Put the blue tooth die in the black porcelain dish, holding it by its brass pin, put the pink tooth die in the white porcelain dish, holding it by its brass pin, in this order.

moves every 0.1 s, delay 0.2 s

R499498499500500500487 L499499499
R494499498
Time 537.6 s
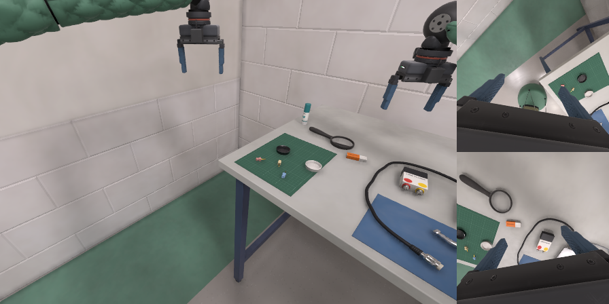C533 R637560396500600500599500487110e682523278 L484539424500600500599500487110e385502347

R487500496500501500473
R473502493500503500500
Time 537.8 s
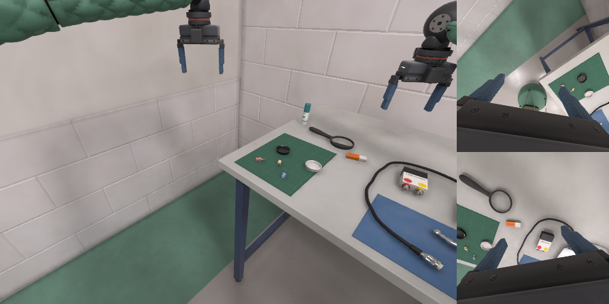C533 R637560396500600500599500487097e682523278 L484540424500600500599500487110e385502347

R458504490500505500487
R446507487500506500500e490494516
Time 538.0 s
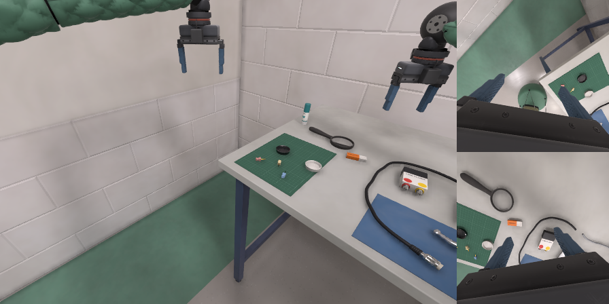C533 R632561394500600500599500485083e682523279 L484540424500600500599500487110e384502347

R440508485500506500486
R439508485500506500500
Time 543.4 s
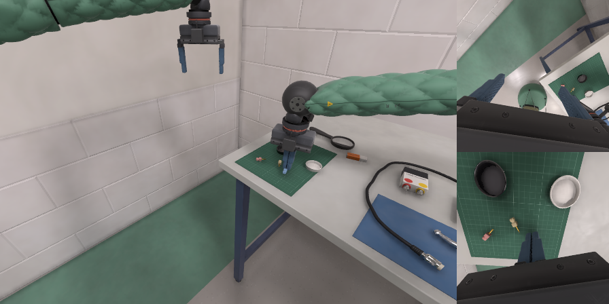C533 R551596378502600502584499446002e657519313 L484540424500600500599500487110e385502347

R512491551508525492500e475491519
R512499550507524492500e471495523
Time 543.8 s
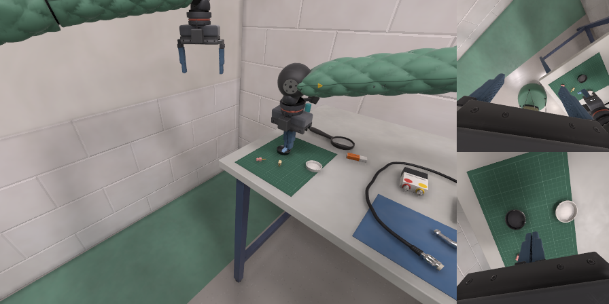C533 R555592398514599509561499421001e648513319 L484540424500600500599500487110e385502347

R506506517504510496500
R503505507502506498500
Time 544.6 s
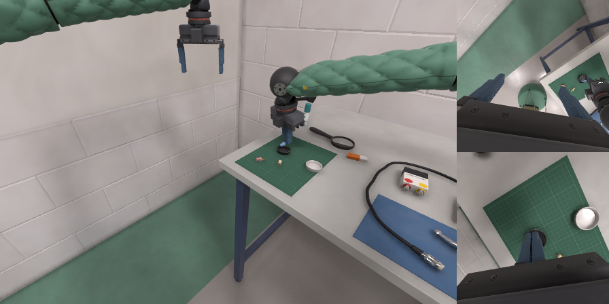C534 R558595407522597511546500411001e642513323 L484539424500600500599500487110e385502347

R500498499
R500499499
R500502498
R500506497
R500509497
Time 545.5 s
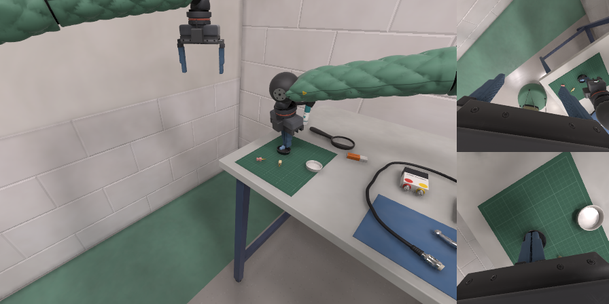C534 R558600407522597511546500411001e642515324 L484540424500600500599500487110e385502347

hold
hold
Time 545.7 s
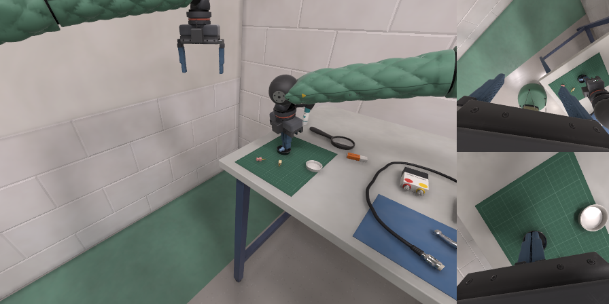C534 R558601407522597511546500411002e642516324 L484540424500600500599500487110e385502347

hold
hold
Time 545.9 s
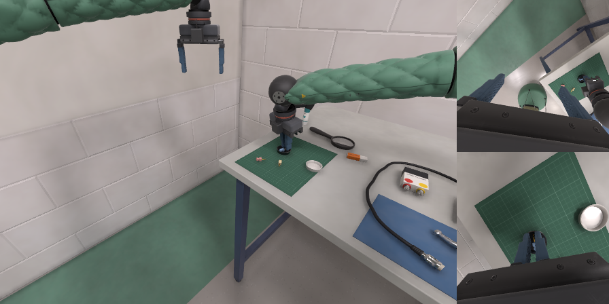C534 R558600407522597511546500411010e642516324 L484539424500600500599500487110e385502347

R501491499500500500519
R499483497500501501500
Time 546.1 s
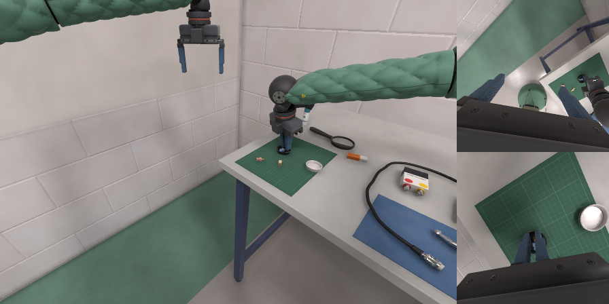C534 R558600407522597511546500411010e642516324 L484539424500600500599500487110e385502347

R488474489499509505500e496495501
R475472479497518509500e494494502
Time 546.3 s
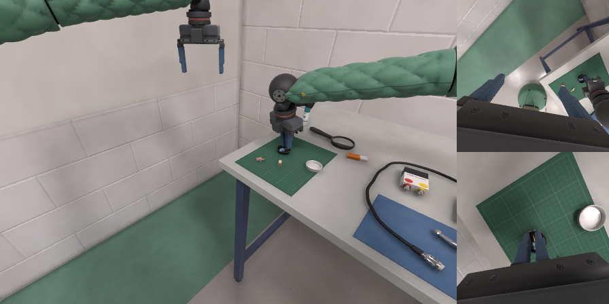C534 R557597407521597511545500411020e643514324 L484540424500600500599500487110e385502346

R463482472496523512500e493500505
R459498469496523513500e494508508
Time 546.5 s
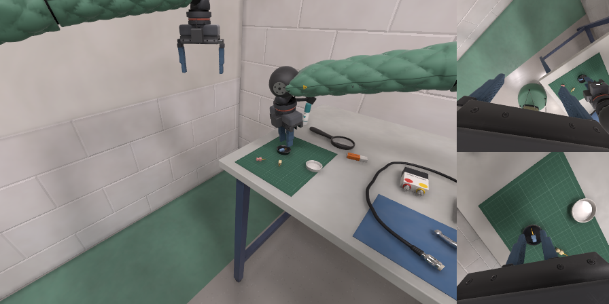C534 R552592403516598507534501406029e642512323 L484540424500600500599500487110e385502347

R465509474497519511500
R476513481498515508500
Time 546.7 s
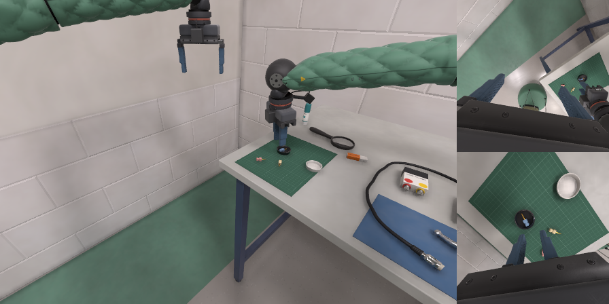C533 R544591397508600502517501402029e642512324 L484539424500600500599500487110e385502347

R488511489499509505500
R496505496500504503500
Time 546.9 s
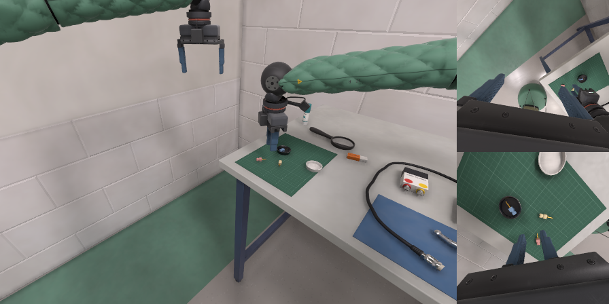C533 R538594393502600500506500400029e641514325 L484540424500600500599500487110e385502347

R499502498
hold
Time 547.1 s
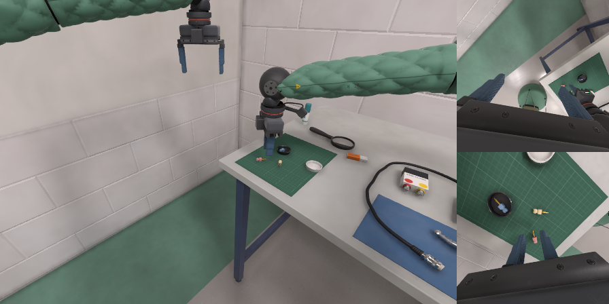C534 R537595392500600500502500400029e642515325 L484540424500600500599500487110e385502347

hold
hold
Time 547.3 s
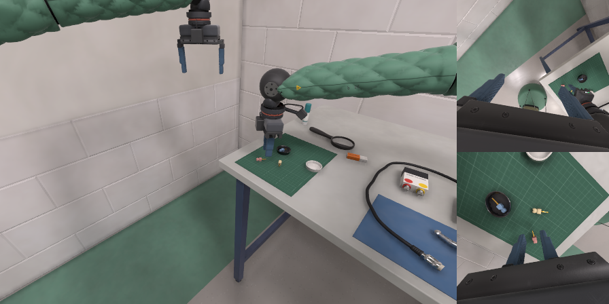C533 R537596392500600500502500400029e642516325 L484540424500600500599500487110e385502347

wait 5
R501501499501500500487
R500505500501499500500
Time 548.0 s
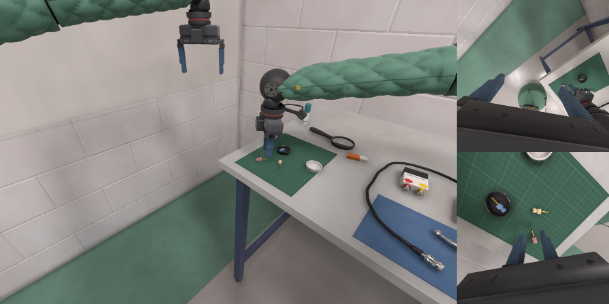C533 R537596392500600500502500400029e642516325 L484540424500600500599500487110e385502347

R500510500
R500513500500498499500
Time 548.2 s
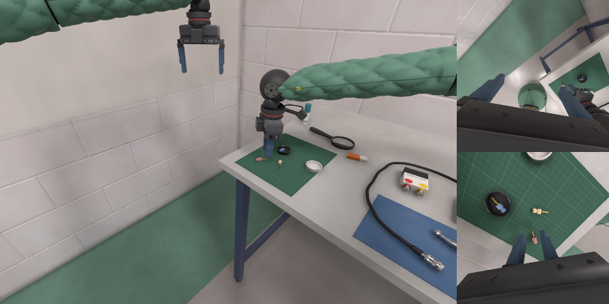C533 R537597392500600500503500400019e642516325 L484540424500600500599500487110e385502347

R501512499
R501509499500500500500
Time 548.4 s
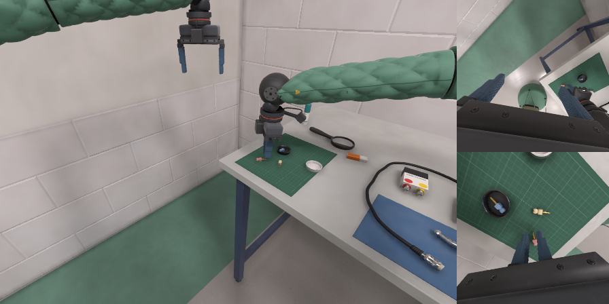C533 R537600392500600500504500400016e642518326 L484540424500600500599500487110e385502347

R501505499
R500502499
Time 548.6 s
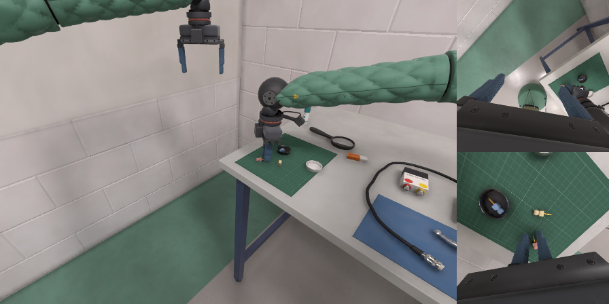C534 R537602392500600500504500400016e642519326 L484540424500600500599500487110e385502347

hold
hold
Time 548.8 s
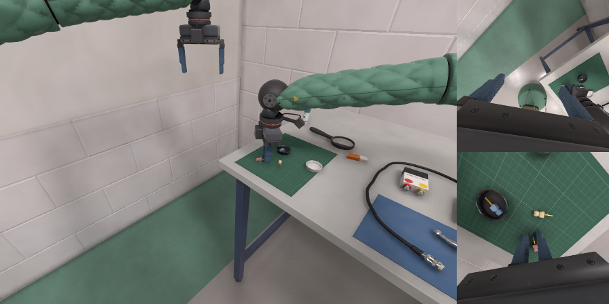C534 R537603392500600500504500400016e642519326 L484540424500600500599500487110e385502347

hold
R501499499500500500484
hold
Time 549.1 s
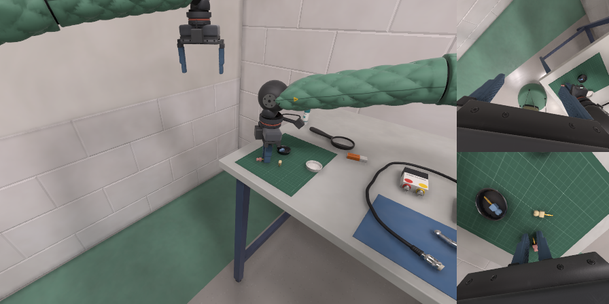C534 R537603392500600500504500400016e642519327 L484540424500600500599500487110e385502347

hold
hold
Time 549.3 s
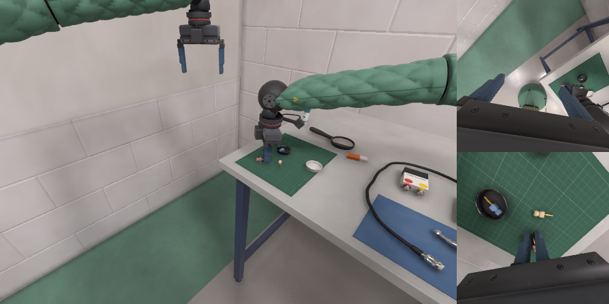C534 R537603392500600500504500400002e642519327 L484540424500600500599500487110e385502347

R500494499
R501488498
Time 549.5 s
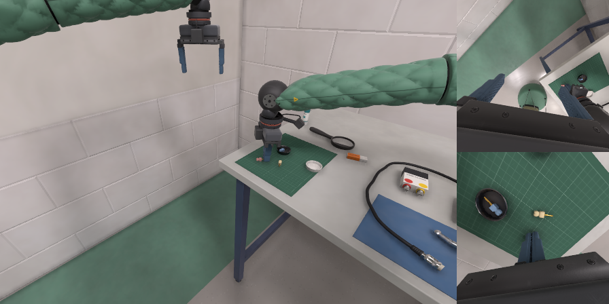C534 R537603392500600500504500400001e642519327 L484540424500600500599500487110e385502347

R510478496500500498500e502491495
R526470493500500495500e509484487
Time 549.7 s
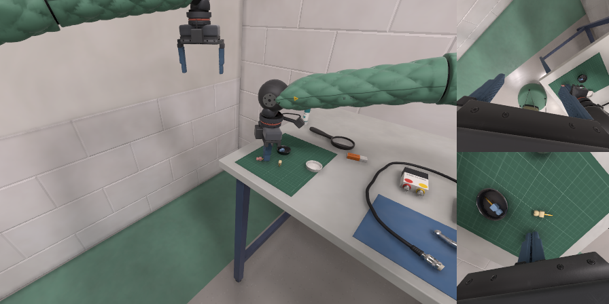C534 R537601392500600500504500400001e642519326 L484540424500600500599500487110e385502347

R543471489501501493500e517485480
R557482486501501491500e525491475
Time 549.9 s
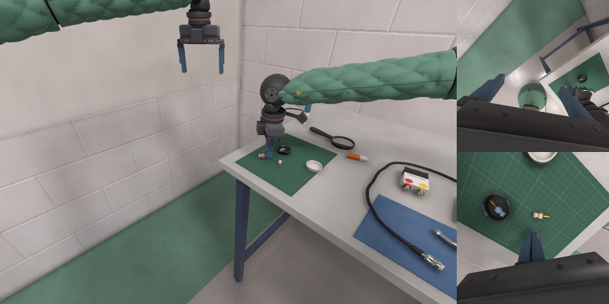C534 R542596391504600500504500400001e644514322 L484540424500600500599500487110e385502346

R562494484500501490500e526498475
R559500485500501490500e524501477
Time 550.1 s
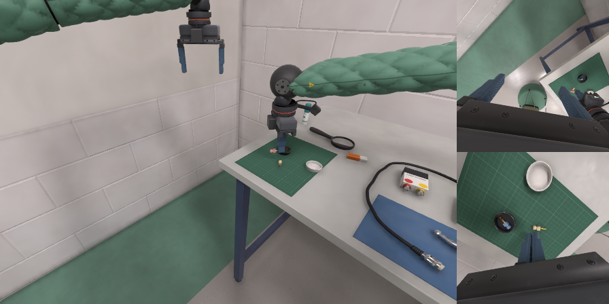C533 R554591388510599501504501400001e650511316 L484540424500600500599500487110e385502347

R551504487500501491500e521504481
R538507490500501493500e514505488
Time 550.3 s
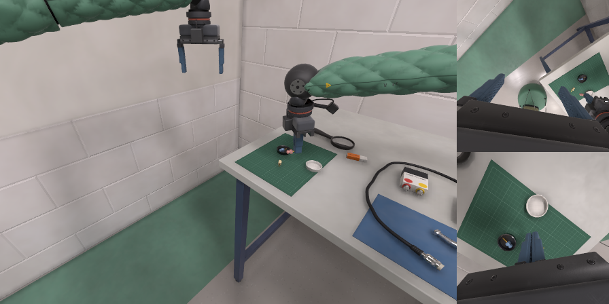C533 R566591385517599501503501400001e656510310 L484539424500600500599500487110e385502347

R524507493e507505495
R511504497500500497500e501505502
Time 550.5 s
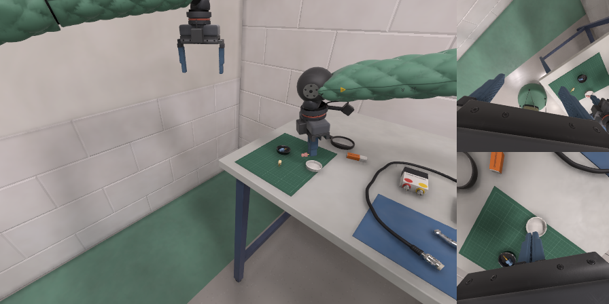C533 R574593383522598501502501400001e660511306 L484539424500600500599500487110e385502347

R503501499e497504506
R500501499
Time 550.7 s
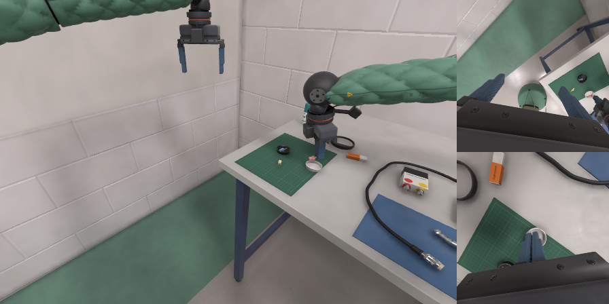C533 R577594382523597501502501400001e661511305 L484539424500600500599500487110e385502347

hold
hold
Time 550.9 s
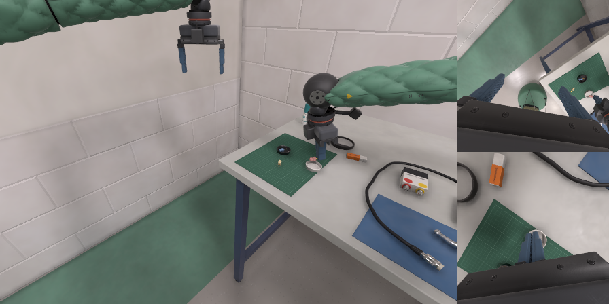C533 R578595382524597501502500400001e661512305 L484540424500600500599500487110e385502347

R500498499
hold
hold
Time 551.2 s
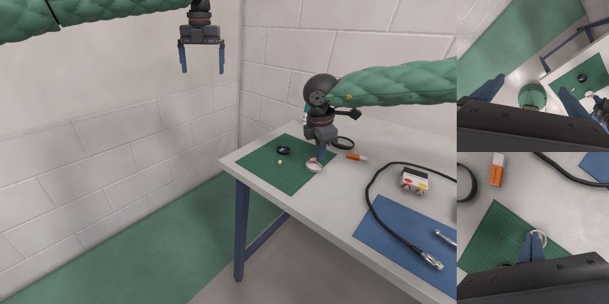C533 R578595382524597501502501400001e661512305 L484540424500600500599500487110e385502347

hold
hold
hold
R499499499
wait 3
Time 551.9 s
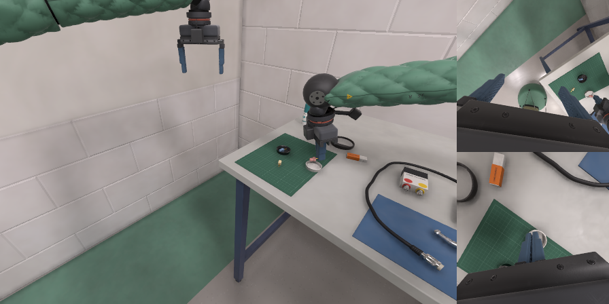C533 R577595382524597501502500400001e661512305 L484540424500600500599500487110e385502347

R498502498499500500500
R498505497
R499509497
